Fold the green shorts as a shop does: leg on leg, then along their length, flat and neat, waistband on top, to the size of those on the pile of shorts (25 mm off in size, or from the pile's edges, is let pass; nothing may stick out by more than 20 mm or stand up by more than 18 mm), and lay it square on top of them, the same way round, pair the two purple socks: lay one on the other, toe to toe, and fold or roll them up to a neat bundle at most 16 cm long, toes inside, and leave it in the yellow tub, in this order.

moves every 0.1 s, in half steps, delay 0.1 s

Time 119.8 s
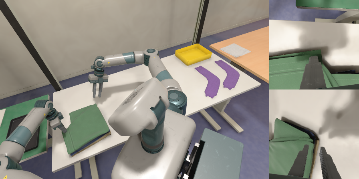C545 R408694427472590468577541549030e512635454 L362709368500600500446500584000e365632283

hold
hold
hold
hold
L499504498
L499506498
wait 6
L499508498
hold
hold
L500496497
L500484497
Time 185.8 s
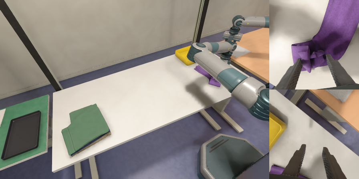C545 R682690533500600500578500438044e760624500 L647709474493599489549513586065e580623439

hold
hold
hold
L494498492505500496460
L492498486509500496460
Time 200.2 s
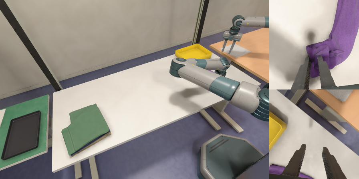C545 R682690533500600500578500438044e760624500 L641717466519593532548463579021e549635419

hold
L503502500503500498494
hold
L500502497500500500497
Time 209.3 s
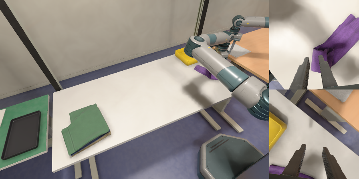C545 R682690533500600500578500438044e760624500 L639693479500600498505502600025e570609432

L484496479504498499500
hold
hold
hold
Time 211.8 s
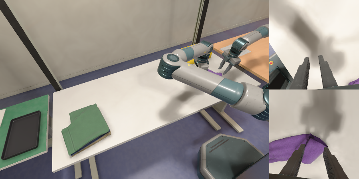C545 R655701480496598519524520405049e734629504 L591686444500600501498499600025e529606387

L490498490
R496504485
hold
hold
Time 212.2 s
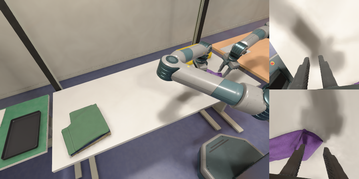C545 R653703476496598520520521404049e730630504 L590686443500600500497500600025e529606385

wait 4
R503500500 L504498499
hold
hold
L502498499
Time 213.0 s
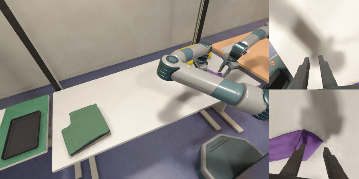C545 R653703476496598520520521404049e730630504 L590686443500600500497500600025e529606385

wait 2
R502504499
R502510499
R502520499
R502526499
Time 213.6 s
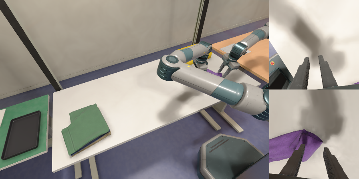C545 R654704476496598520520521404049e730631504 L590686443500600500497500600025e529606385

R500532497e497516500
R500534497
R500534497
R502534499
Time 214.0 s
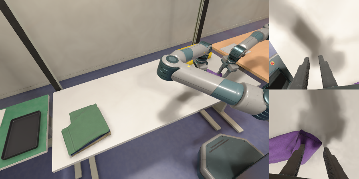C545 R653710476496598520520521404049e729634504 L590686443500600500497500600025e529606386

R502534499
R502534499
R500528500
R502522499
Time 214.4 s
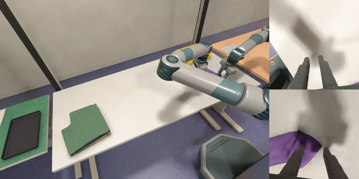C545 R654715476496598520520521404049e729637504 L590686443500600500497500600025e529606386

hold
R502506499
hold
hold
R499502506506500501494
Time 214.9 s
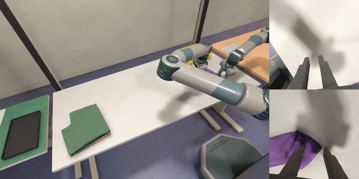C545 R653717476496598521520521404049e729639504 L590686443500600500497500600025e529606386

R498500511512500503500
R498500514515500504494
R498500514518500504500
R500500513518500504494
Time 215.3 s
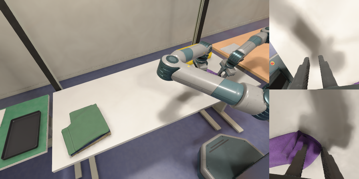C545 R653717478495596526520527406037e728639504 L590686443500600500497500600025e529606386

R500500510518500504500
R499500508518500504494
R499500508518500504500
R499500506518500504494
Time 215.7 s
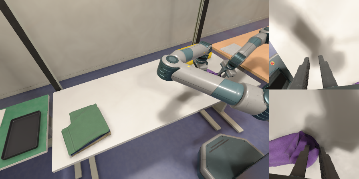C545 R653717480493594535519535408025e727640504 L590686443500600500497500600025e529606386

R499500506518500504500
R501500504514500502494
hold
R500500500503500500494
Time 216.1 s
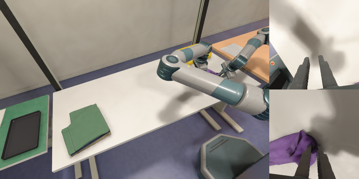C545 R653717481491590543518544412015e724641503 L590686443500600500497500600025e529606386

hold
R502502499500500500496
R502502499
hold
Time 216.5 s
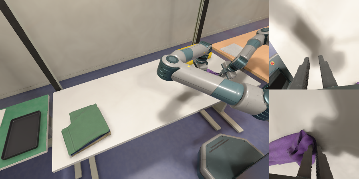C545 R652716481491589545518546413010e723641503 L590686443500600500497500600025e529606386

hold
R502502499500500500497
hold
R503502498500500500497
hold
R502504496497500500500
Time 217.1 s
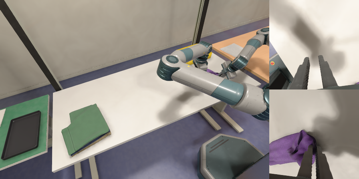C545 R653716481491589545518546413009e723641503 L590686443500600500497500600025e529606386

hold
hold
hold
R502500499
R500494500497498500500
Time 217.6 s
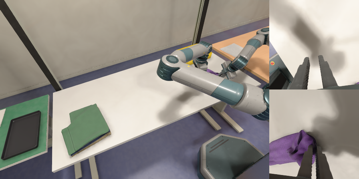C545 R652716481491589545518546413009e723641503 L590686443500600500497500600025e529606386

R501486502494496499500
R500478503492494499500e517472502
R496470505490492497500
R494462509488490497500
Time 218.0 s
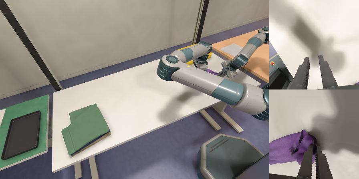C545 R652714482490590542520543412008e725640504 L590686443500600500497500600025e529606386

R492458513486488495497
R491456514484488495500
R488456517484486495500
R486458518484486495500
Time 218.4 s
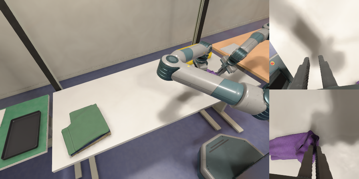C545 R651707484491594533527535410008e729632504 L590686443500600500497500600025e529606386

R484460522484486495500
R484462522484486495500
R484464525482484493500
R482468526482484493500
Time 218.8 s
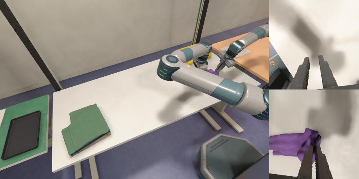C545 R648702487491596525534527410008e731628504 L590686443500600500497500600025e529606386

R480470527481484492500
R480472530481482492500
R478474531481482492500
R478478531481482492500
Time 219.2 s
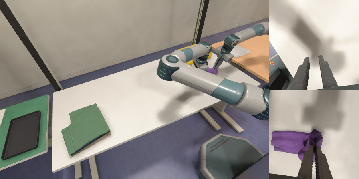C545 R645698492494599514543515411008e732625504 L590686443500600500497500600025e529606386

R477484532480482490500
R477488532482482489500
R477492532482480489500
R477494532483480488500
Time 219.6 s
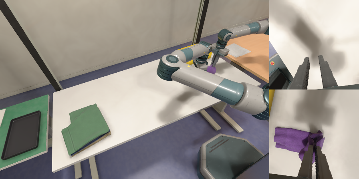C545 R642695498499600503552503415008e728624504 L590686443500600500497500600025e529606386

R479494528484482489500
R482496526488486491500
R487496520491490494500
R491498512495492496500
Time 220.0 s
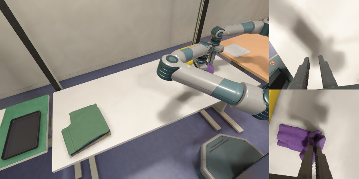C545 R638695502505600494560492420008e721625504 L590686443500600500497500600025e529606386

hold
hold
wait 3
R502498499499500498500
hold
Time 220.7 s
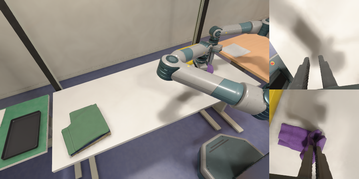C545 R637695504506600492562490422008e718625503 L590686443500600500497500600025e529606385

hold
R502498499
hold
hold
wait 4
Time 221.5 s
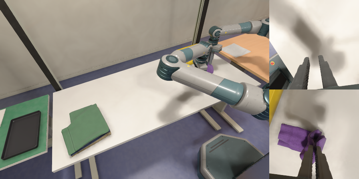C545 R637695504507599492562489422008e718625503 L590686443500600500497500600025e529606385

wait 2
R498498501498498501500
R495498506497498500500
R491500514494496499500
R486500521492494496500
R480504527490492497500
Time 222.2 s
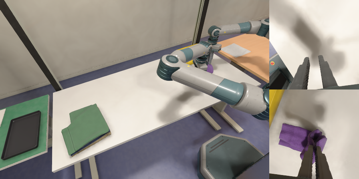C545 R636695505507599490563488423008e717625503 L590686443500600500497500600025e529606385

R478506531489492496500
R478508531488492497500
R478510531488492497500
R478512531488490497500
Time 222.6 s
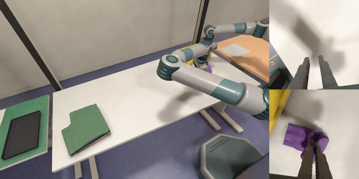C545 R632696510510598484565481427008e710627502 L590686443500600500497500600025e529606386

R480516530488490497500
R480520530486492495500
R482522529486492495500
R482526529488492497500
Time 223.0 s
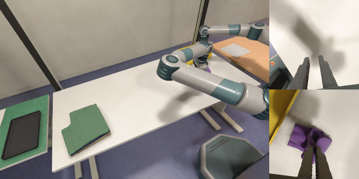C545 R629699515513596477568474432008e701629500 L590686443500600500497500600025e529606386

R482528526488492497500
R484530525489492496500
R485530524489492496500
R487532520490494497500
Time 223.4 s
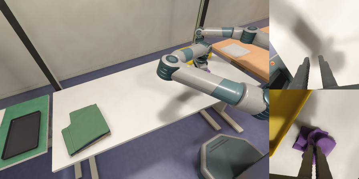C545 R626703520516594470570468437008e690633496 L590686443500600500497500600025e529606386

R489528516490494497500
R494524512
R499516506496496498500
R503510500
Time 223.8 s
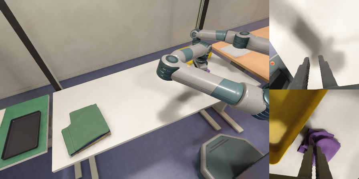C545 R624708523518592465572464440008e675637489 L590686443500600500497500600025e529606386

hold
hold
hold
hold
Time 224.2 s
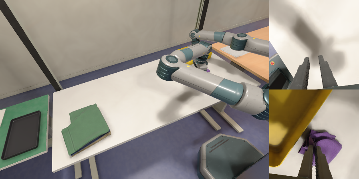C545 R623709524519592465572463441008e670638486 L590686443500600500497500600025e529606386

hold
hold
R505496494500500500518
hold
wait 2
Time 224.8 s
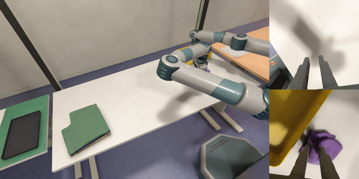C545 R623709524519592465572463441026e669638485 L590686443500600500497500600025e529606385

R506494498501500502500
R504486499506500505500
R503474500512500509500
R503464500518498511500
